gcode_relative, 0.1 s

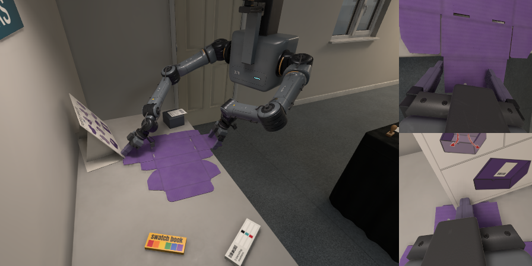R 734 -296 29, 69 -27 -67, -36 -93 0, 0. L 294 -47 17, 27 -33 -91, -54 -83 14, 94. Base. Camera 1089 632 760, -59 -59 -55, -71 70 2

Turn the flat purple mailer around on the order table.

T2 G91 G1 X-0.7 Y-1.0 Z-0.2 A0.1 B0.1 C0.3 S94.0
